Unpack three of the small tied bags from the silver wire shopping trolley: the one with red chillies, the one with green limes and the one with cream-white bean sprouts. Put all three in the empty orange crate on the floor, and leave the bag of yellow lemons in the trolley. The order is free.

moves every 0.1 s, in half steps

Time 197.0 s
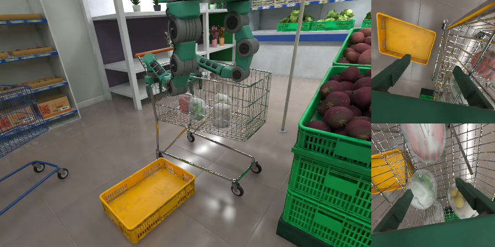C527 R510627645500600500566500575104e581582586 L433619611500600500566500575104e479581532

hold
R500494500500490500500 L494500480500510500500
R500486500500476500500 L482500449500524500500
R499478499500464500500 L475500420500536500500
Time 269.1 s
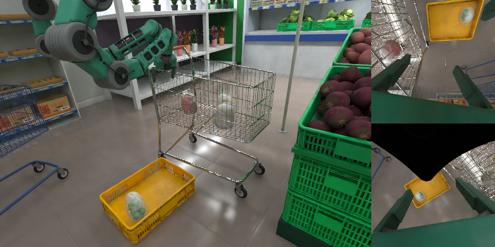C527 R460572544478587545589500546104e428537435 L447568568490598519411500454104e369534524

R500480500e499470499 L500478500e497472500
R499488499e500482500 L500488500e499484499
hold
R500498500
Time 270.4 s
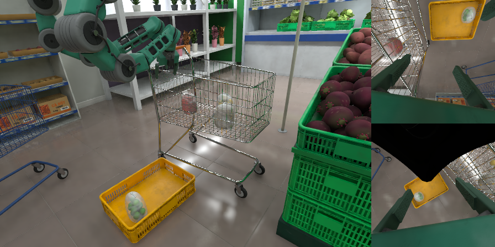C527 R464569551476587544588500548104e435533442 L450565575490598518412500452104e374531528

B545493521
B552492525
B557491528
B562491530
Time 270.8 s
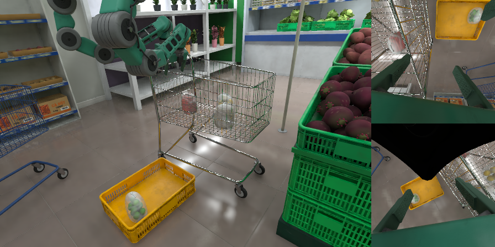C527 R476569571473587542584500555104e455533460 L460565594488598518416500445104e387531541

B565491531
B567491533
B568491533
B568490533
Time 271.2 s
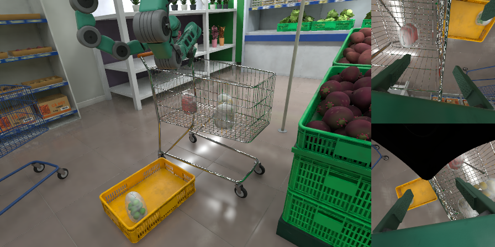C527 R488569598469587539578500563104e479533486 L471565620487598516422500437104e403531560

B567490533
B564491532
B561491529
B557492527
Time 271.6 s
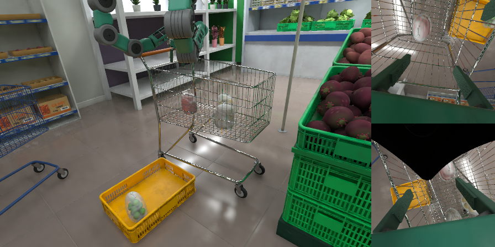C527 R498569626465587536572500570104e499533513 L478565646485598515429500430104e417531580

B552492525
B545493522
B537494519
B529496515
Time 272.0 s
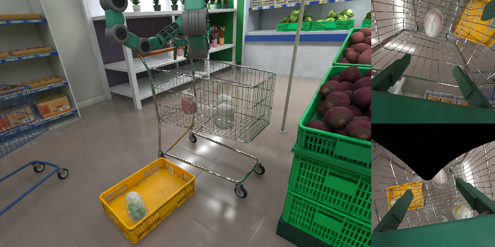C527 R504569647463587533567500575104e513533534 L483565665484598514434500425104e426531595

B522497511
B514498506
hold
hold
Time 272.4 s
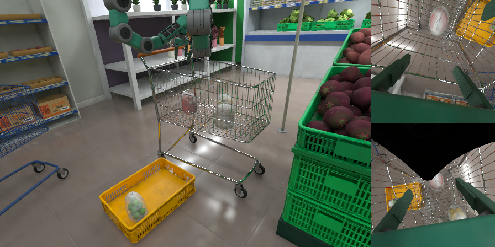C527 R505569654462587533565500576104e516533541 L484565672484598514435500424104e428531600

hold
hold
hold
hold
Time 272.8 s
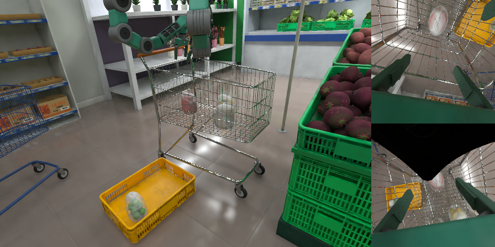C527 R505569653462587533565500576104e516533540 L483565671484598514435500424104e428531600

hold
R500528500499500499500 L500528500499500499500
R500560503497500497500 L499560501497500497500
R499594501496500496500 L497596500496500496500
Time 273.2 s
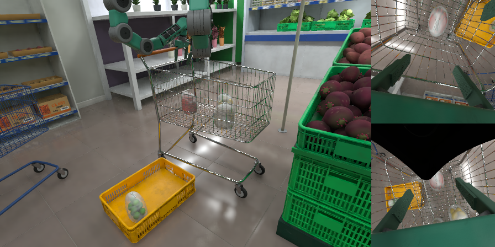C527 R505574653463587532565500576104e516534540 L483570671485598513435500424104e427532599

R499610501497500494500 L499612501497500494500
R500620500497500494500 L499622501497500494500
R501620501497500494500 L499624501496498493500
R501620501496500493500 L499624501496498493500
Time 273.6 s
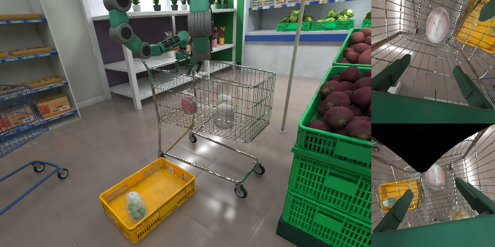C527 R505597653466589529565500576104e516538541 L483594671488599509436499423104e425538598

R501620501496498493500 L499622501497500494500
R501622501 L499624501497500494500
R501620499497500497500 L499620501
R501600499 L499600501
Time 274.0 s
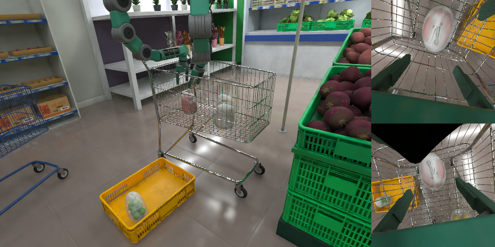C527 R505621654469591526564500577104e516541546 L483618672491599507436499423104e425541599

R501572501 L500574500
R501538501 L500540500
L500516500
R500502500
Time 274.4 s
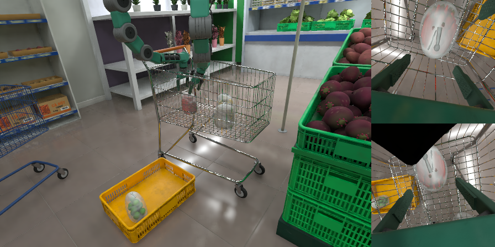C527 R505631654469591526564500577104e517542548 L483628672491599507436500423104e426541600

hold
hold
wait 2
R499498499
hold
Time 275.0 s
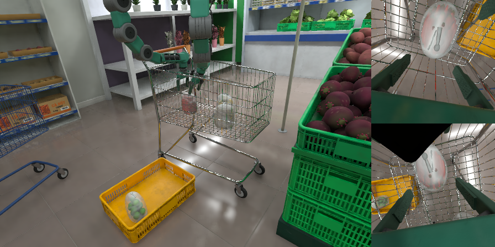C527 R505631654469591526564500577104e517542548 L483628672492599507436500423104e426541600

hold
hold
R499534499500502500500 L501534501499504499500
R497570497500506500500 L501568504499506499500
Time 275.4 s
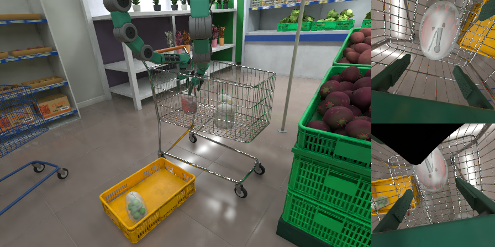C527 R504635653469591526565500576104e517542548 L483632672492599507435500424104e426541600

R497592494500506500500 L499588504499506499500
R499586499 L500586503500506500500
R501580499500504500500 L500582503
R501570499 L501572501
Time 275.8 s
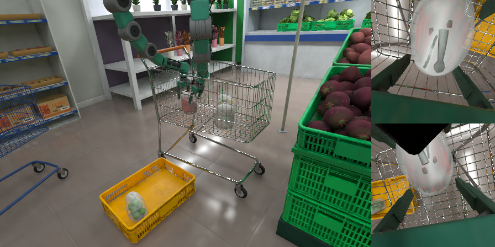C527 R504652653470591527567500574104e517543555 L483649672492599506433499426104e431539607

R499550501 L504548499
R493528507 L507528493
R487510510 L511510488
R486502512 L513504487
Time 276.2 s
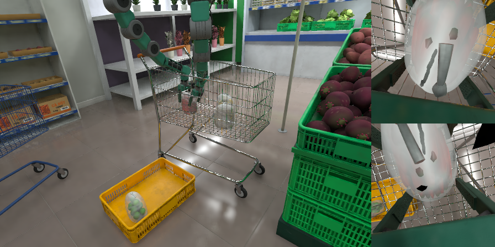C527 R503657654470591527568500574104e517543561 L484654671492599507432500426104e436537610

R487500510 L513500487
R489500512500500500460 L511500488500500500460
R490500510501500501460 L510500493500500500460
R492500509501500501460 L508500494499500499460
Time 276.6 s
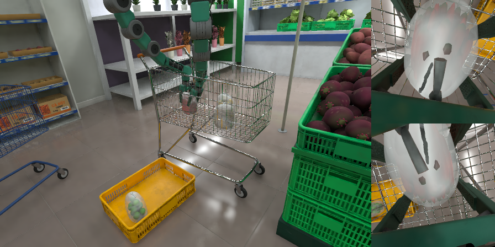C527 R501657656470591527567500574104e517542563 L486654669492599507433500426104e436537609

L504500496
R494500506501500499500
R496500504503500500490 L504500496499500499490
R496500504503500500490 L503500494499500499490
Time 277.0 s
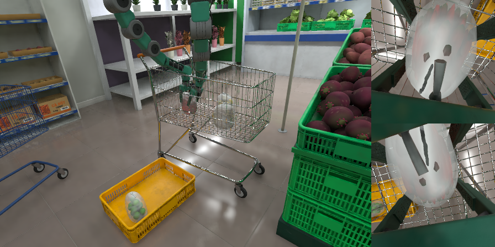C527 R501657656470592527567500574100e517542564 L486654669492599507433500426099e437537610

R496500504503500500490 L503500494499500499490
R496500504503500500490 L504500496499500499490
hold
hold
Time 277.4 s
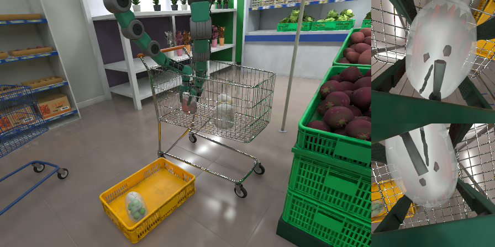C527 R500657656470592527567500574100e517542564 L486654669491599507433500426099e437537609

hold
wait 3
R489492512 L511498488
R482482516 L518494481
R480462517 L519476480
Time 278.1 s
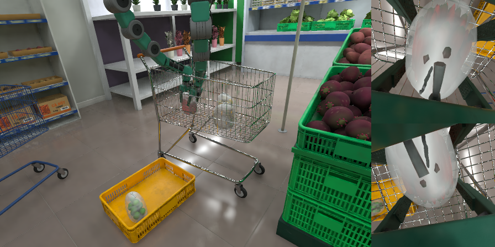C527 R500657655472593525568501574100e516542563 L486654668489599509433499426099e437537609

R483438520 L522452483
R492408528 L530420490
R499386527 L538400489
R505376518 L544390481
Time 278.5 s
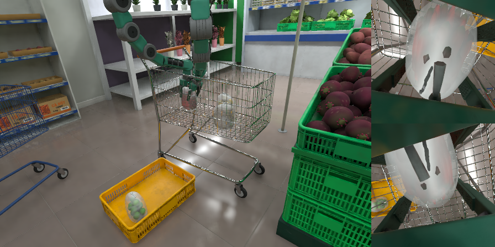C527 R502643653473593524568501574100e516542555 L488639666488599509433499426099e431540602

R506374508 L545388471
R510372504 L548386468
R514370503 L552386467
R517372500 L556386462
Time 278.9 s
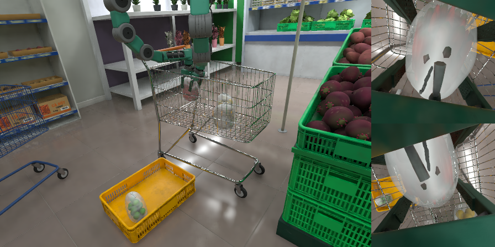C527 R507622648473593523568501574100e516541543 L493618661488599509433499426099e428540597

R518376495 L556390459e503494489
R520378491 L557392455
R521378490510498507500 L559392454
R525376488510496507500 L560390452493496490500
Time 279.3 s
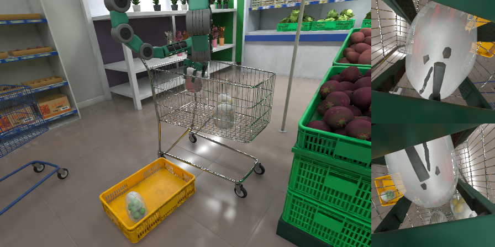C527 R513601641473593523567501574100e515538534 L499598654488599509433499426099e429538595

R525380488510494507500 L561392451
R525382485511494508500 L563394449496494490500
R525382483511494508500 L563394447496494490500
R527382481511492508500 L564396445494494489500
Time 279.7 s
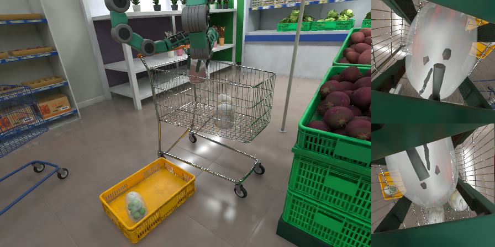C527 R522582634472593522564501577100e514534530 L507579646487599509436499423099e433533595

R527384481509492508500 L564396445494492489500
R527384481509492508500 L564394445494492489500
R527386478510494510500 L564392445494494489500
R524386478510494510500 L564390445494494489500
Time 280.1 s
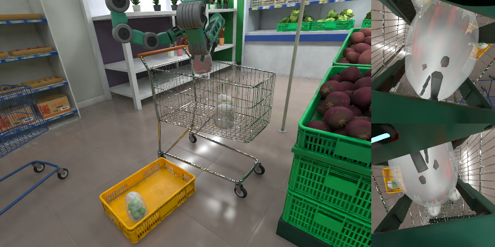C527 R530562626471593521561501579100e513528529 L515560638487599509439499421099e440524595

R521390478 L561390448
R513400487509496508500e500476508 L553400457
R503418494 L543414464493498487500
R490446504e503498508 L531444474
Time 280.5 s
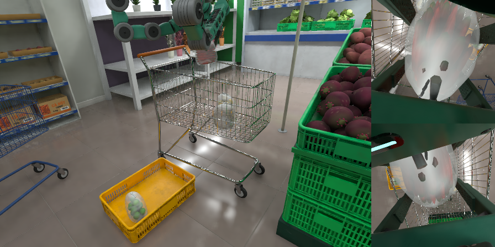C527 R536545621471593521560500580099e513522531 L521544633487599509440500420099e445511594

R485474510 L524470481
L521484484
hold
Le494460497
hold
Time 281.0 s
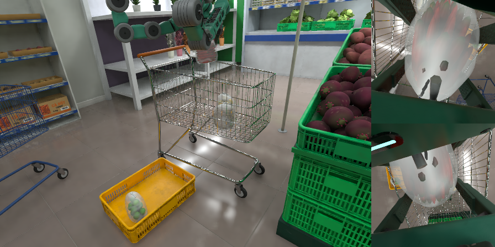C527 R536545621471593521560500580099e513522531 L521543633487599509440500420099e445509594

hold
B497500498
B489502491
B477504482
B465506473
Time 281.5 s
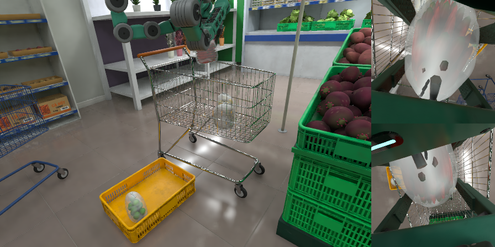C527 R536544616472593522562500579099e510522526 L521543628488599510438500421099e444509590

B455508466
B448509459
B442511454
B439512452
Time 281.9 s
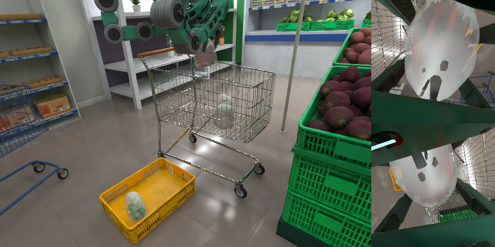C527 R530544587475593525571500571099e494523501 L516543600489599511429500429099e436509573

B437512451
B437512451
R483492517510498507500 B441511453
B447510457
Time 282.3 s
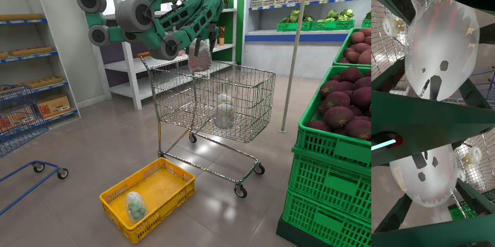C527 R517545553478593529581500559099e470523474 L506543568490599512420500441099e423509554

B455508464
B464506472
B474504480
B486503488
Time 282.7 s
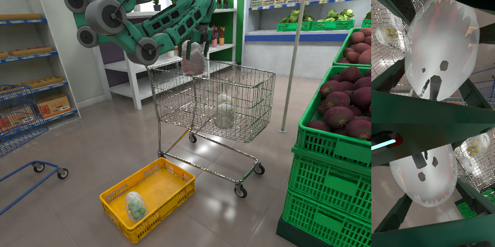C527 R507545533481593530586500552099e453523459 L498543549492599513415500448099e413509543

hold
hold
hold
hold
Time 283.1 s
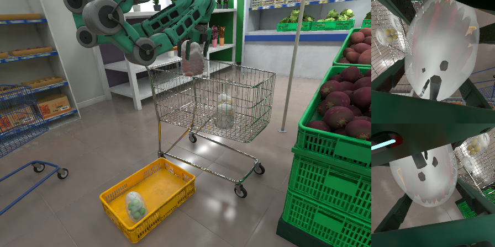C527 R507544533481593531586500551099e452523458 L498543549492599513414500449099e413509542

hold
hold
hold
hold
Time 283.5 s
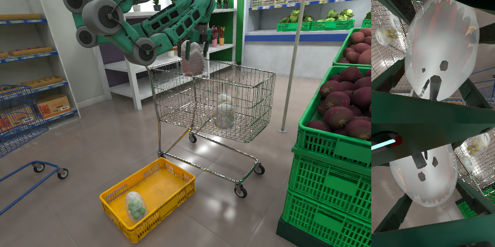C527 R507545533481593531586500551099e452523458 L498543549492599513414500449099e413510542

R488496519e499510499 L514492477e503502500
R488506519e499520499 L514502477e503512500
R488516519e499530499 L514512477e503522500
R486524520e499538499 L514520477e503530500
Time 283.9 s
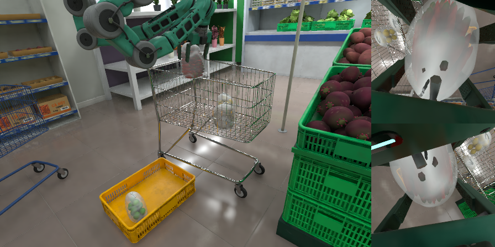C527 R507548532481593531586500551099e452525458 L497547549492599513414500449099e413512542

R488532521e499544499 L514526477e503538500
R488540521e499548499 L514534477e503546500
R488546519e497554497 L514542477e503552500
R488548519e497558497 L514544477e503552500
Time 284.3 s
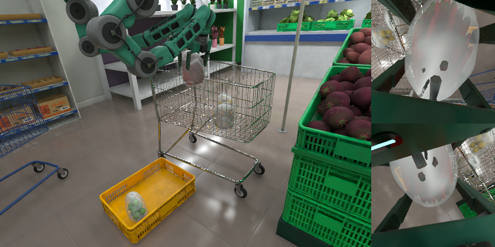C527 R507558532481593531586500551099e451534458 L497557549492599513414500449099e413521542

R488544519e499556499 L514540477e503550500
R488540521e499554499 L515536479e503548500
R488538521e499552499 L515534479e503546500
R488538521e499550499 L515532479e503544500
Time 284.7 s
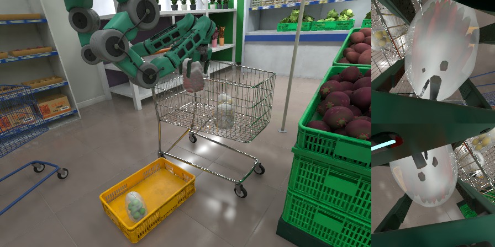C527 R507569532482593531586500551099e451545458 L497567549492599513414500449099e413532542

R486538520e499550499 L514532477e503544500
R488538519e499552499 L514534477e503546500
R488540519e499554499 L514536477e503546500
R489540520e499552499 L515536479e503546500
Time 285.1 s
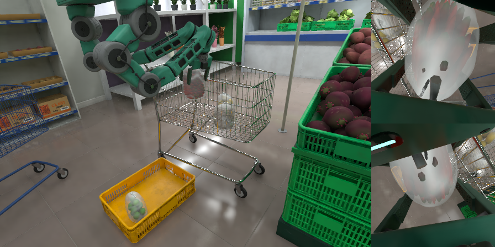C527 R507578532481593531586500551099e451554458 L497577549492599513414500449099e412541542

R488538521e499550499 L515532479e503544500
R488536521e499550499 L515532479e503544500
R486536520e499550499 L514530477e503542500
R486538520e499550499 L514532477e503544500
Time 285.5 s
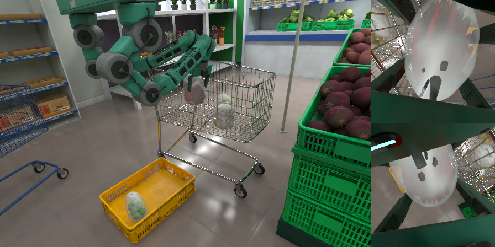C527 R507588532481593531586500551099e451564458 L497586549492599513414500449099e413551542

R489538520e499550499 L514532477e503544500
R489536520e500550500 L515530479e504542501
R489534520e499548499 L515530479e503542500
R488534521e499548499 L515530479e503542500
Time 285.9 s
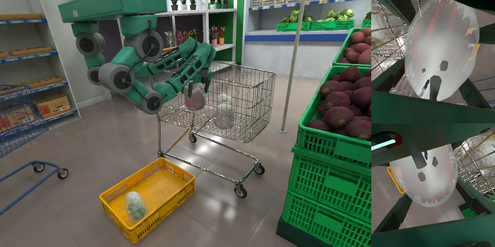C527 R507597532481593531586500551099e451573458 L498595549492599513414500449099e413560542

R486536520e499548499 L514532477e503542500
R486534520e499548499 L514530477e503540500
R488534519e499548499 L514530477e503542500
R489534520e499548499 L515530479e503542500
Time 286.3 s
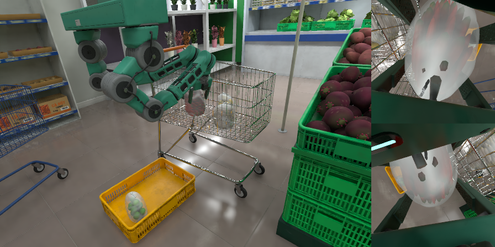C527 R507606532481593530586500551099e451582458 L497604549492599513414500449099e412569542

R489534520e499548499 L515528479e503540500
R488532521e499546499 L515528479e503538500
R488532521e499544499 L514526477e503538500
R488530521e499544499 L514526477e503538500
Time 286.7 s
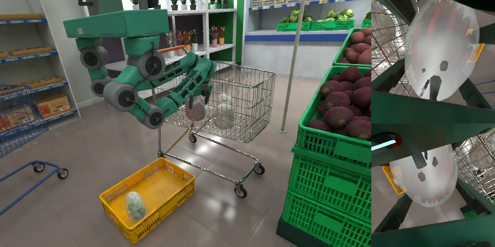C527 R507614532481593531586500551099e451590458 L497613549492599513414500449099e413577542

R488526519e500542500 L514522477e504534501
R489518520e500538500 L515514479e506530500
R489508520e501528501 L515504479e506520500
R489498520e500516500 L515494479e504508501
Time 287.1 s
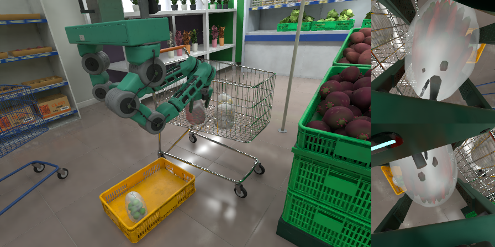C527 R507619532481593530586500551099e452597458 L497618549492599513414500449099e413584542

Re499506499
Re499504499 Le504498501
hold
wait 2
R481504520 L505498477
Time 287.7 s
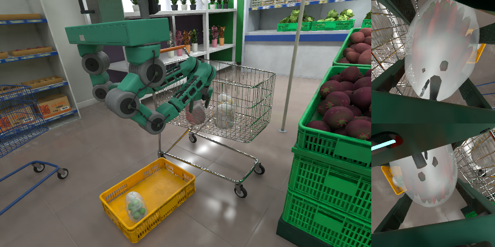C527 R507619532481593531586500551099e452597458 L497618549492599513414500449099e413584542

R472518517 L498514476e482510499
R461536515 L485532472e469512501
R452546512e484520485 L478542471e459514499
R445556511e481512482 L471552469489498495500e450522499
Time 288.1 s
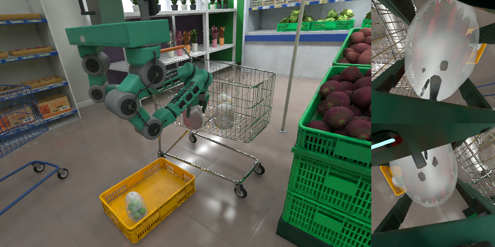C527 R502628532481593530586501552099e448602455 L492627548492599513414500448099e407587542

R441562512511496505500 L466556469490498493500
R435570510 L460564467490496493500
R428574508511494505500 L453568465490496493500
R427574507509492506500 L451570464489494492500
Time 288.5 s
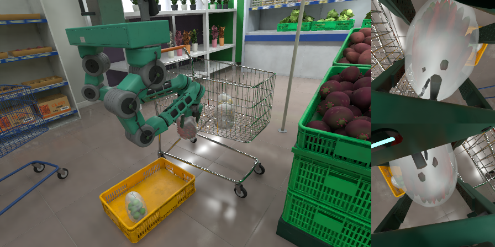C527 R491644530481593531584500554099e440605446 L480642546491599513416500446099e395595542

R427572510509492506500 L453570465489492492500
R428572511510490507500 L453568465489492492500
R427572510510490507500 L453568465490492493500
R427572510510490507500 L453568465489490492500
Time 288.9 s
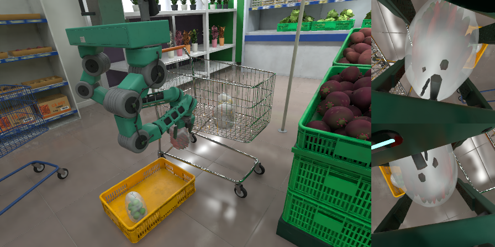C527 R478660528479593529581500558099e435606435 L467659543490599513419499441099e381602542

R425570508510488507500 L453566465489490492500
R427570510510488507500 L454566467490490490500
R428570511510488507500 L456566468491490492500
R428572511510490507500 L456568468491490492500
